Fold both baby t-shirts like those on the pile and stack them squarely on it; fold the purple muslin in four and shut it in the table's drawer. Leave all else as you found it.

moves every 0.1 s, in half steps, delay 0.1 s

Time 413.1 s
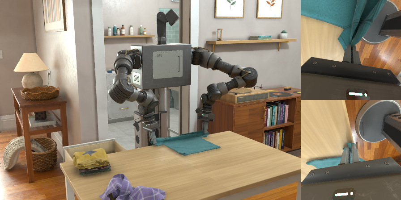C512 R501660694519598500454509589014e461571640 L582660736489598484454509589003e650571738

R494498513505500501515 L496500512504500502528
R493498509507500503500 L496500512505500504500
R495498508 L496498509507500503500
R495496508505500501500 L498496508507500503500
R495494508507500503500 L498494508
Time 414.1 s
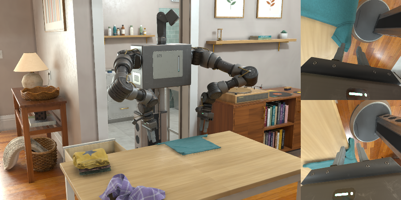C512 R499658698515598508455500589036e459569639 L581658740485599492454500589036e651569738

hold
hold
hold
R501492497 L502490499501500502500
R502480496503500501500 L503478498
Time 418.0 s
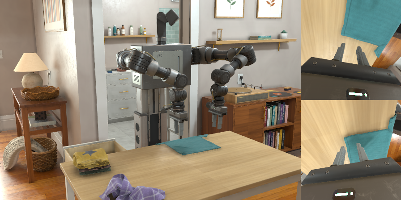C512 R535637660503600502454500589036e483536638 L591637687497600499455500589036e638535717

R517560509498500504500 L482560485501500495500
R515560505 L485560486
R512562504 L485562486
R512562504 L487562487e473544486
R512556504 L489556490
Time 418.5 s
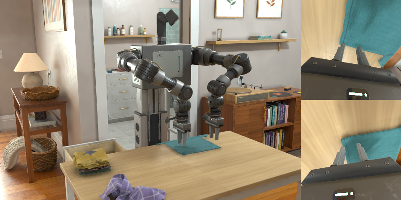C512 R539654661500600500454500589036e493550641 L587654683500600500454500589036e628549710

R509548504 L490548492
R505536501 L494536494
R503522501 L495522496
R501510502
R501504502
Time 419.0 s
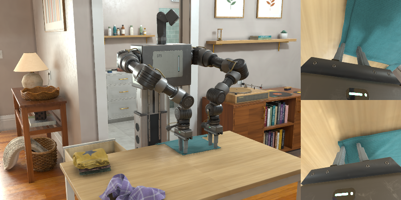C512 R540662662500600500454500589036e495556643 L585662681500600500454500589036e625555709

R500500500 L501500502
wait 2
R500500500
L500502500
R500502500
R500504500 L500504500
hold
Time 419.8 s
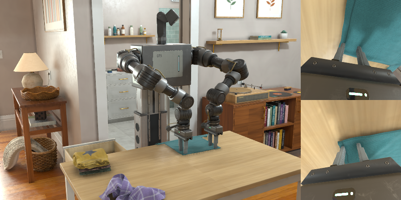C512 R540662662500600500454500589036e495556643 L585662681500600499454500589036e625556709

R500504500 L500504500
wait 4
L500502500
hold
hold
hold
R503502493 L504504495
R509502483 L508502486
R515502475 L513502478
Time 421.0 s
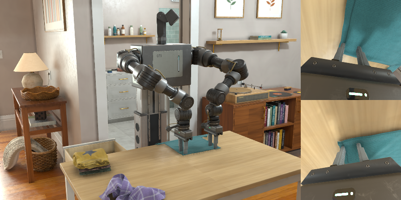C512 R541663661500600500454500589036e495557643 L586663681500600499455500589036e625556709

R518502471 L516504472
R518502468 L516504472
R518502468 L516502472
R518504468 L515502475
R518502468 L516504472
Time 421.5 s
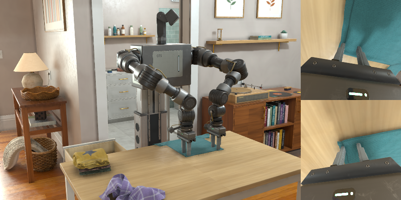C512 R544663655500600500454500589036e496557643 L589662675500600500454500589036e624556708

R517502469 L514504473
R517504469 L514502473
R517504469 L515502475
R517502469 L517504474
R517502469 L515504475
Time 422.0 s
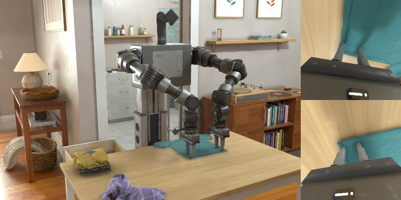C512 R548663648500600500454500589036e499557645 L592662669500600500455500589036e622556707

R517504469 L514502473
R517504469 L514502473
R517502469 L514504473
R512502474 L513504478
R508502486
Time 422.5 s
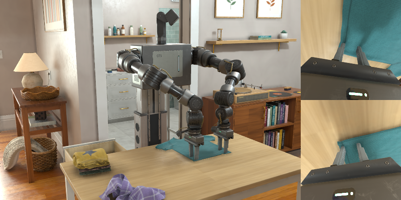C512 R552663641500600500454500589036e503557647 L596663663500600500454500589036e620556706

hold
hold
hold
hold
R500492500500498500500 L500492500500502500500
R498480501500494500500 L499480503502504499500
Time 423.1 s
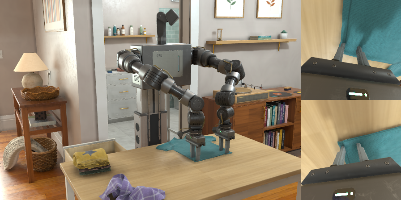C512 R553663639500600500454500589036e504558647 L597662662500600500455500589036e619557706

R496458505500488500500 L499458505502510499500
R492442510498482501500 L497442511500516500500
R485436514498474501500 L496436521500526500500
R477442521501466502500 L495442531500534500500
R471448526501462502500 L495448538500538500500
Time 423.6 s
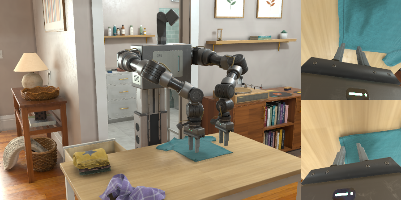C512 R551651641500600499441501581036e501549644 L596651665500600500468500595036e623548707

R465452530500462500500e467446484 L494452545500540500500e527444514
R459456536500460500500 L495456554502540499500
R455458541500460500500 L495460559502540499500
R453464542501460502500 L495466561500540500500
R454472544503462501500 L495472561501538502500
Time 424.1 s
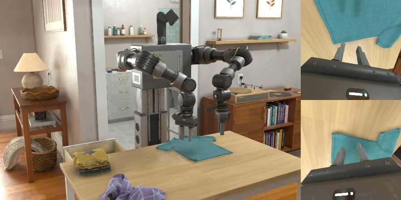C512 R542640649500600499418501557036e493537641 L595640677501600499501501600036e630536711

R455480541503462501500 L497480562501538502500
R456486540500462500500 L497486558501540502500
R459494536500460500500 L496492556500540500500
R460498535500460500500e481488495 L496496551500538500500
R461500532502460499500e482492497 L497500550500538500500
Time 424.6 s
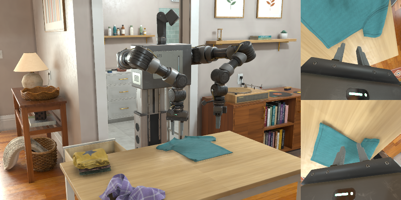C512 R531636659500600499404501527036e486532639 L594636691500600499534501594036e636530716

R463502531502462499500e485492498 L496502549500538500500
R463504531502462499500 L497504550499540503500
R463504531499462498500 L498504548499540503500
R463506531499460498500 L499506549499540503500
R466508532501460497500 L498508548498538501500e522520517
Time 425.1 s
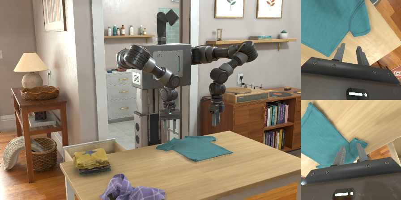C512 R521637667502600500400502490036e480530637 L593637704498600498566502575036e641530720

R465510530502460499500 L498510548498538501500e522526517
R464512529500462500503 L497512546500538500503e517524513
R469514526500466500500e484530496 L497514541500536500500
R472516524501470497500e473540493 L498516536500532500500
R480512517501478497500e478532494 L499512526498522501500
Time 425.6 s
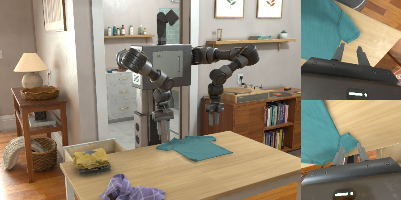C512 R514639673503600501407503462039e477534637 L593640714498600498584503554039e644535723

R487508510500486500500e492516498 L500508516498514501500
R494506506
R499500503500498500500
R500500500
L498500501
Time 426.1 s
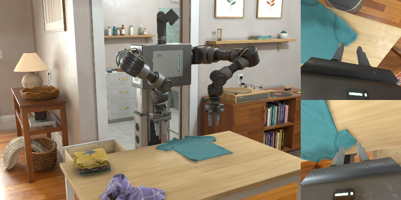C512 R511641675503600501411504454039e475538636 L593641717497600498589504546039e645537724

hold
R500502500 L500502500
R503508501 L500508500
R503518498 L501518497
R503530498 L501530497
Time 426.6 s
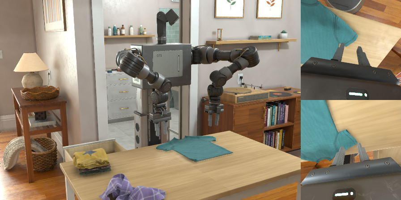C512 R511642675503600501411504454039e474539636 L593642717497600498589504546039e645538724

R504540495 L501540495502500499500e502546503
R505548497 L503546493
R507550496 L503550493
R507552496 L503550493
R507550496 L501548495
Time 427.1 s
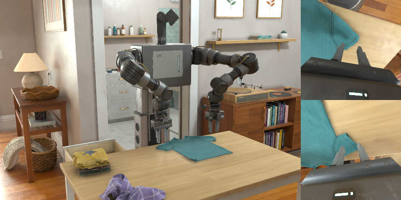C512 R513653674503600502411504454039e475548636 L593653716497600499589503546039e645548724

R505546497e494550506 L500544493500502500500e504552514
R505536497500500500500e490546506 L501536495e505548516
R503524498e491534505 L502526499
R502512499 L502514499
hold
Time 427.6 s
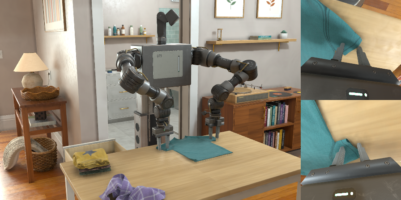C512 R514662673503600502411503454039e474559637 L593662714497600499589503545039e646559727

R500502500
hold
R500500500
L500500500
R500500500 L500502500
R500502500
R500504500 L500504500
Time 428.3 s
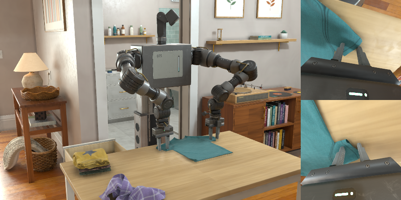C512 R514662673503600502411504454039e473559638 L594662714497600499589503545039e646559727

R500504500 L500504500
R500504500 L500504500
R500504500 L500504500
R500504500
hold
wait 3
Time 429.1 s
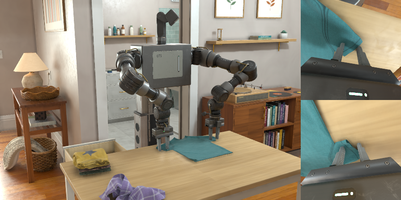C512 R514663673504600502411504454039e473560638 L593663714498600499589503545039e645560727

R500504500501500502494 L499504498501500502494
R503504501 L497504499
R504504502498500501490 L495504499498500501494
R504504502498500501500 L493502497
R504504502500500500495 L492502495500500500496
R507504503 L492504495
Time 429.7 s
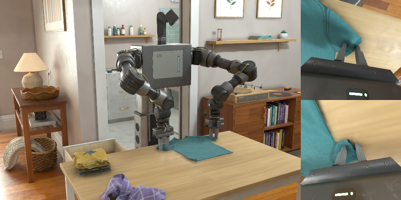C512 R515663674503600501411504454028e474560638 L593663714497600499589503545028e645560726

R505504501501500502495 L493504497500500500494
R507504503 L493504497
R505504501498500501495 L493502497498500501495
R507504503 L492504495
R507504503500500500496 L492504498501500502496
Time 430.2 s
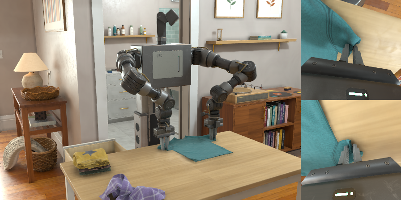C512 R516663675503600501411503455013e476560638 L591663713497600498589503545014e644560725

R507504503 L492504498
R507504503500500500497 L493502497500500500497
R507504503 L493504497
hold
R503502501 L496504498
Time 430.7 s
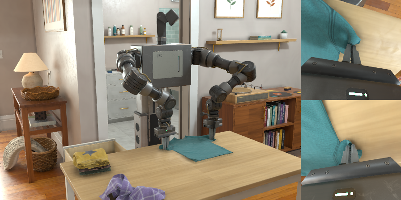C512 R517663675503600501411503454004e477560638 L590663713497600499589503545004e643560724

hold
R503504501 L499502498
hold
L500504500
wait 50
L497500499
L496494498
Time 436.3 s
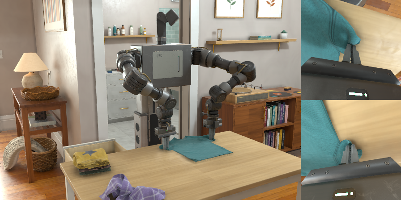C512 R518663675503600501411503454004e478560639 L590663712497600499589503545004e643560724

R500502500502500499500 L492482495
R500502500502500496500 L489470493
L483462491
R500502500502500496500 L478460490
R500502500502500496500 L474460488502500499500
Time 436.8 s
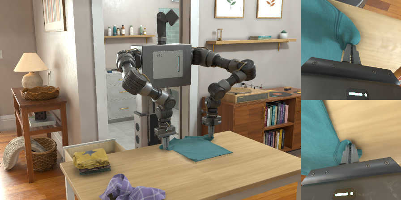C512 R518663675505600502411505455004e476561638 L588658711497600499589503545004e641557722

R500502500502500496500 L473460486
R500502500502500496500 L470464485502500496500
R500500500502500496500 L466466483502500496500
R500500500502500496500 L464470482501500495500
L463474480501500495500
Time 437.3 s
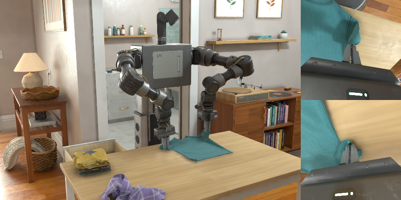C512 R518663675508600504411509455004e473561638 L581648708499600500589501545004e634550714

R501500502502500496500 L460478480504500495500
R501500502501500495500 L460482480504500495500
R500500500501500495500 L460488480504500495500e443482467
L457494479501500495500e442490469
R500498500502500496500 L456498477501500495500e441498472
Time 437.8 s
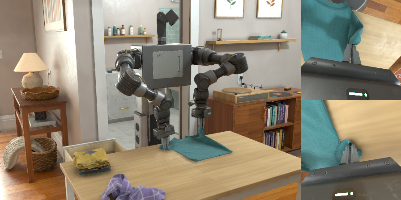C512 R518663675511599506412512455004e469561637 L571643703503600502589496545004e622545706

R500498500502500496500 L456504477501498495500e441506475
R500500500502500496500 L456510477501498495500e442510476
R500500500501500495500 L457512479502500496500e444512480
L460518480504500495500e442514481
R500498500502500496500 L463524480501500495500
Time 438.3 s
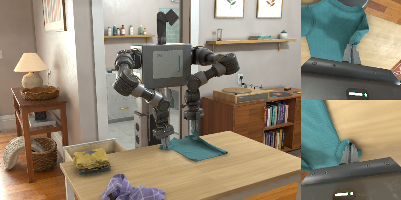C512 R518663675514599508412516455004e466562637 L560644697507600504588492546004e608546700

R500498500502500496500 L466530483501500495500
R500498500502500496500 L469532483501500495500
R500500500502500496500 L473536486501500495500
R500500500502500496500 L475540489502500496500
R500500500502500496500 L479538489502500496500
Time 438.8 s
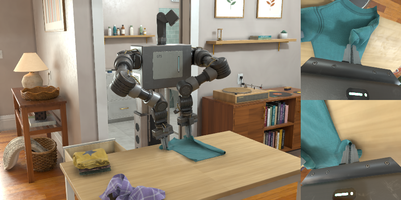C512 R518662675517598509413520455004e462562637 L552652693512599506588486546004e594552696

L483534491502500496500
R500500500501500497500 L490526494
L493516497499500498500
L497508499
hold
